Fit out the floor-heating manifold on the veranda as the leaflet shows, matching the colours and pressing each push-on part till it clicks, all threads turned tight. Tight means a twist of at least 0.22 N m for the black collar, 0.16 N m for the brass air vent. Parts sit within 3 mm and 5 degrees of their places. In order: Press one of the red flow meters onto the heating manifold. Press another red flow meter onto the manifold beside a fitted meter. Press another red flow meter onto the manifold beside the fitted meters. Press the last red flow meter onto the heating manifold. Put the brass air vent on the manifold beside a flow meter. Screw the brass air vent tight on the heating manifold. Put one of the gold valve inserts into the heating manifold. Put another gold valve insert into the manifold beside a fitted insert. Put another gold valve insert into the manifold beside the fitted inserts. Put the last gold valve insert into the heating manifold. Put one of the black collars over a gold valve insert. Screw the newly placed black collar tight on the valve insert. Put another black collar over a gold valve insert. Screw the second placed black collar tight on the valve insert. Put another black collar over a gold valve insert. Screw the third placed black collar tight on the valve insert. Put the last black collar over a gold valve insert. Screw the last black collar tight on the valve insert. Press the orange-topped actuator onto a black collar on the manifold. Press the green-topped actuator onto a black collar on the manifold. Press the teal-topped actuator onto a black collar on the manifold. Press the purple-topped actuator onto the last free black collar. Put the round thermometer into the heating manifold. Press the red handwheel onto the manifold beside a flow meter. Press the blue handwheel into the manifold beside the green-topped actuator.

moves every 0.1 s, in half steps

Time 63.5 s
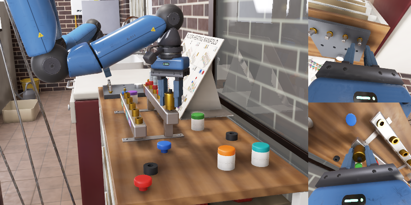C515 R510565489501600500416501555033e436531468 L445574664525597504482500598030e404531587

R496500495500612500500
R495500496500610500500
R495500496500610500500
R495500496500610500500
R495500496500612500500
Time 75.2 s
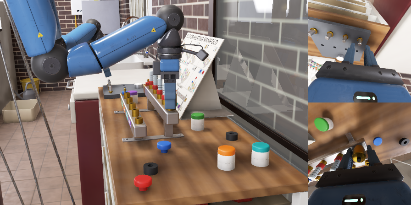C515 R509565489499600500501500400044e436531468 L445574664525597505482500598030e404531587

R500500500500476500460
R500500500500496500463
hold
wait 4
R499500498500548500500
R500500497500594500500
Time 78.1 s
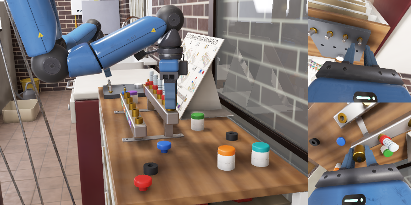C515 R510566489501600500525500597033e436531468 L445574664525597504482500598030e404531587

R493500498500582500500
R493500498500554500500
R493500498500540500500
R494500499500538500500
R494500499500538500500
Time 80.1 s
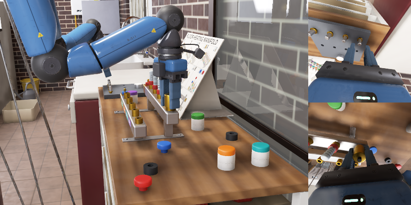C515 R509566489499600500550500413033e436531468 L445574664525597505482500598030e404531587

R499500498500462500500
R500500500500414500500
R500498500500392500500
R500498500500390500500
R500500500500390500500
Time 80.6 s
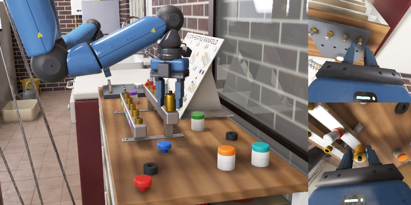C515 R509566488499600499595500468044e436531468 L445574664525597505482500598030e404531587

R500500500500390500500
R500500500500390500500
R500498500500390500500
R500498500500390500500
R500500500500390500500
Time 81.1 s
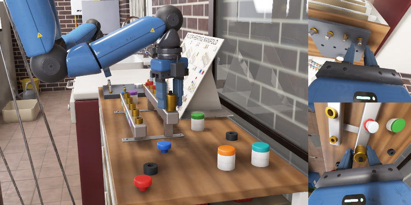C515 R509566489500600499575500566044e436531468 L445574664525597505482500598030e404531587

R500500500500390500500
R500500500500392500500
R500500500500390500500
R500500500500390500500
R500498500500390500500
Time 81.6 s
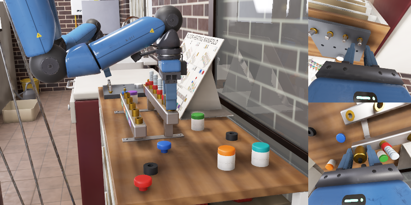C515 R509566489501600500481500598044e435531468 L445574664525597505482500598030e404531587

R500498500500390500500
R500500500500390500500
R500500500498390501500
R500500500498390501500
R500500500500390500500
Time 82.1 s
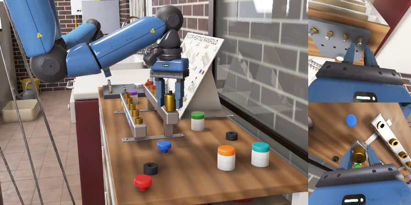C515 R509566489500600500406500533044e436531468 L445574664525597505482500598030e404531587

R500500500500390500500
R500498500500390500500
R500498500500390500500
R499500498500390500500
R499500498500390500500
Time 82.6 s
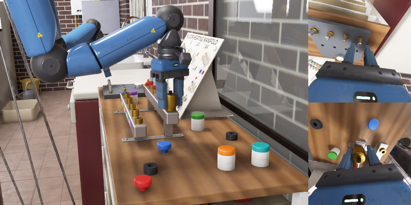C515 R509566489500600500424500435044e436531468 L445574664525597505482500598030e404531587

R500500500500390500500
R500500500500390500500
R500500500500398500460
R500500500500436500460
R500498500500476500460
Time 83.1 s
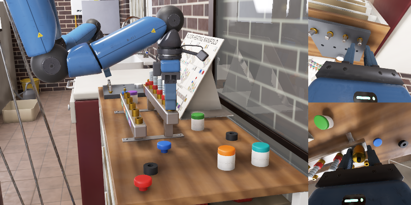C515 R509566489499600500503500400037e436531468 L445574664525597505482500598030e404531587

R498498501500496500463
R499498498500500500500
hold
hold
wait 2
R499498498500544500500
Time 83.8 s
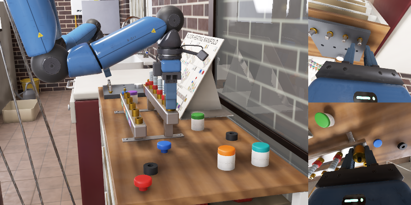C515 R510566489499600500505500400033e436531468 L445574664525597505482500598030e404531587

R499498498500586500500
R499498498500600500500
R498498497500604500500
R498498497500604500500
R498498497500604500500
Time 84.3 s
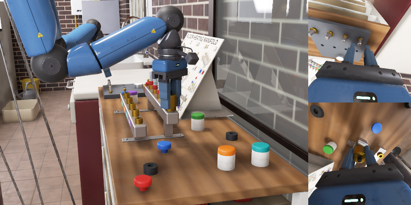C515 R510566489500600501426500433033e436531468 L445574664525597504482500598030e404531587

R498498497500604500500
R498498497500604500500
R498498497500604500500
R496498495500604500500
R496498495500602500500
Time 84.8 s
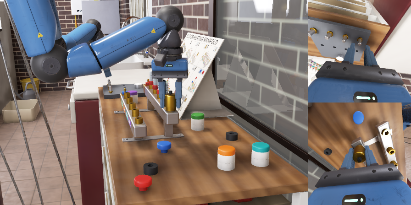C515 R510566489500600501403500523033e436531468 L445574664525597504482500598030e404531587

R496498495500602500500
R496498495500604500500
R496498495500604500500
R495498496500604500500
R495498496500604500500
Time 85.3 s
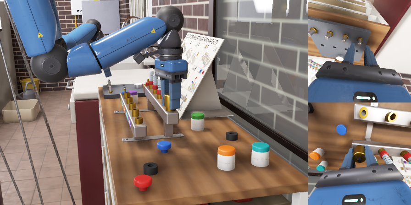C515 R510566489501600500463500593033e436531468 L445574664525597504482500598030e404531587

R495498496500604500500
R495498496500604500500
R495498496500604500500
R495498496500602500500
R495498496500604500500
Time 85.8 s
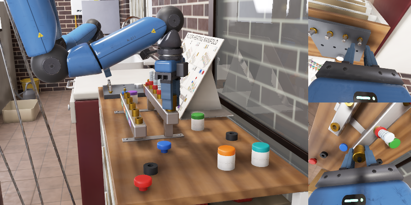C515 R510566489500600500555500583033e436531468 L445574664525597504482500598030e404531587

R496498498500604500500
R496498498500604500500
R496498498500600500500
R496498498500584500500
R496498498500564500500
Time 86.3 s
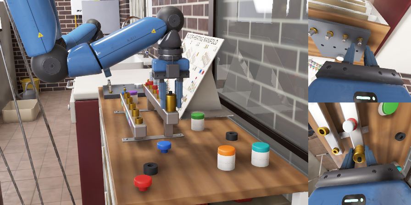C515 R510566489500600499600500508033e436531468 L445574664525597505482500598030e404531587

R496498498500548500500
R496498498500534500500
R497498500500520500500
hold
R499498498500500500500
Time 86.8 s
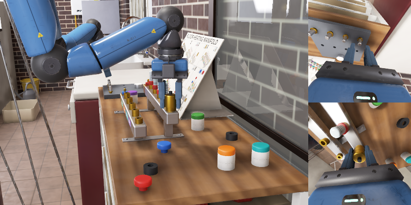C515 R510566489500600500599500484033e436531468 L445574664525597505482500598030e404531587

hold
hold
hold
hold
R499498498500522500500
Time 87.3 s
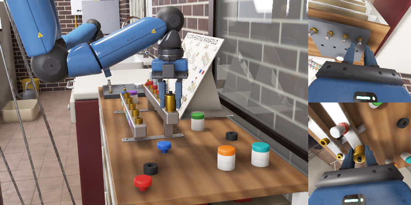C515 R510566489500600500599500483033e436531468 L445574664525597505482500598030e404531587

R497498500500542500500
R497498500500534500500
hold
R499500498500506500500
hold
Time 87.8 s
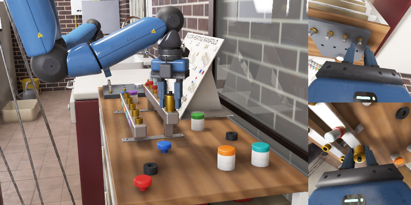C515 R510566489500600500594500467033e436531468 L445574664525597505482500598030e404531587

R499498498500504500515 L499502498
L499516498
L499530498
L499532498
L499528498500500500470
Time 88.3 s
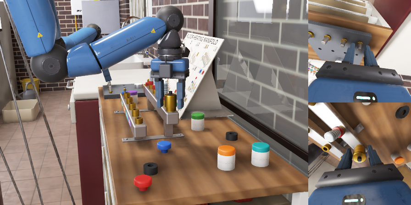C515 R510566488500600500594500465048e436531468 L445580664525597504482500598030e404531586

R500500500 L500520500
L500514500
hold
hold
hold
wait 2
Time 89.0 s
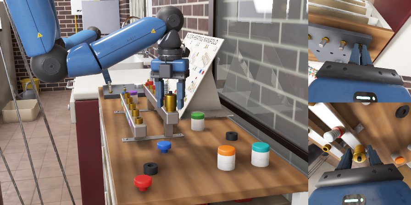C515 R510566488500600500594500465048e436531468 L445582664525597505482500598010e404531586

R498496494 L500482500
R494492482502500499500 L500460497
R484498454506498498500 L506446488
R476508430506494498500 L513442475
R475514423502484499500 L518444455500500497500
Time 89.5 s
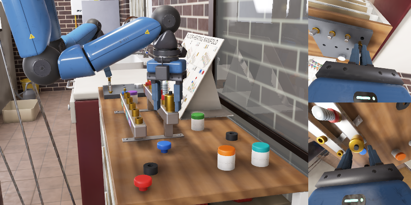C515 R507566482501600502594500466048e431532465 L446574663525597505482500598010e404531585

R480514429498472501500 L522452437
R489510450496466501500 L524466420
R496506472493464501500 L526480409
R501502482493462501500 L525488402
R501500484493462501504 L525490399
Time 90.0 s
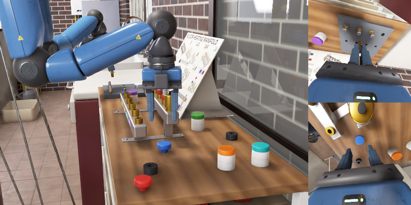C515 R504568468500600500600500494048e427532464 L452564642526596505482500598010e399533571

R500496487493464501500 L524492398
R500494487493464501500 L523492396
R502492486493462498500 L523492396
R502490486493462498500 L524494398
R503490488493464498500 L524494398498500501500
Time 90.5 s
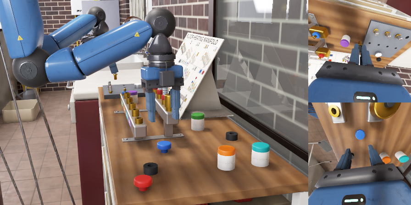C515 R504567464502600494595500530052e427532464 L458561614526596505482499598010e386531559

R503490488495464496500 L524492398
R503490488495464496500 L524492398
R502488486495464496500 L524492398
R503488485495462496500 L526494396
R503490485495462496500 L526494396
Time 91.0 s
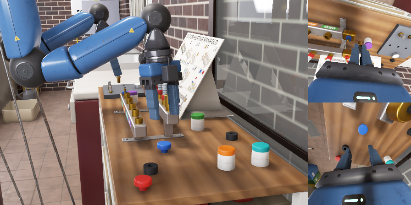C515 R505564460509599490577500564052e425532463 L465559583525597506481499598010e377530565

R505490486495464496500 L527494395497502500500
R505490486496464495500 L529496397
R505488486496464495500 L529496397
R503488485495464494500 L529496397
R503490485495462494500 L527498395
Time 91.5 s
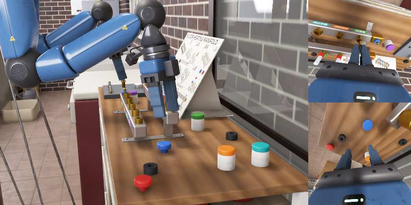C515 R506561456517598490550500586052e422533463 L472558555526596505482500598010e386532572

R503488485498462494500 L527498395
R503488488498466494500 L529496397
R503490488498468494500 L529498397
R504492489499472496500 L526502409
R504494492499480496500 L521504426
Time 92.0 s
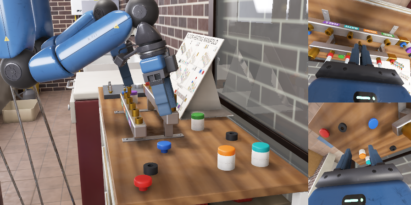C515 R507558452524597495521500598052e420533463 L479558528526597505482500598010e403532566

R500496497499490498500 L512510450
L508516474
R498498501500500500500 L503514490
L502508499500500500500
R500500500
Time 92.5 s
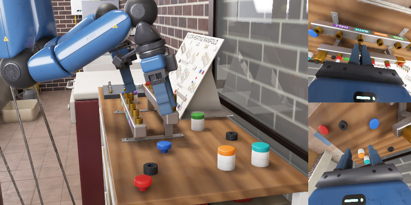C515 R507558452525597496516500599052e420533463 L481561520526597505482500598010e406532563

L500500500
hold
hold
hold
hold
L500504500
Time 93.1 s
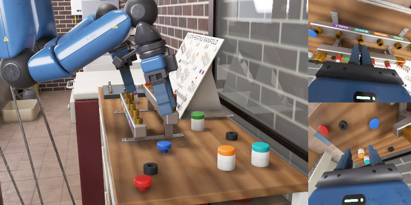C515 R507558452525597496516500599052e420533463 L481561520526597505482500598010e406532563

L501510502
L500514503
L498516501
L499518498
L500520500
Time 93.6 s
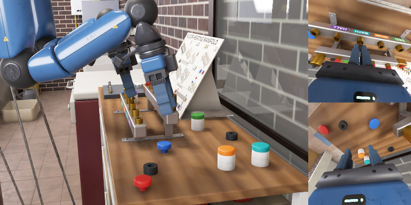C515 R507558452525597496516500599052e420533463 L481565520526597505482500598010e405532563

L500518500
L500514500
hold
hold
L500500500498500501516
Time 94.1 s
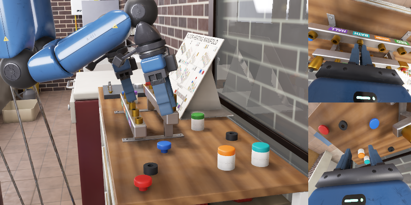C515 R507558452525597496516500599052e420533463 L481568521526597505482500598010e404532564

hold
L500500500500500500500
hold
hold
hold
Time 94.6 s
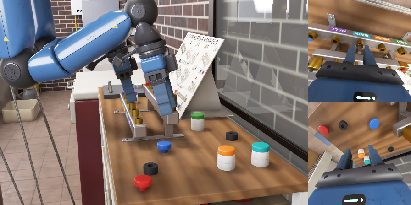C515 R507558452525597496516500599052e420533463 L481568521525597504482500598026e404532564

hold
hold
L497478500
L496458501
L491454507
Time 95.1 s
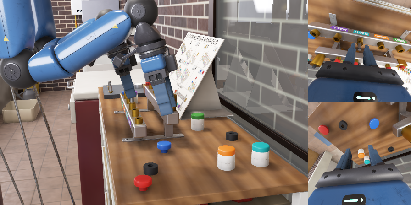C515 R507558452525597496516500599052e420533463 L481563521525597504482501598026e405532563

L488464517
L485478539
L481492563
L478504583
L476512597
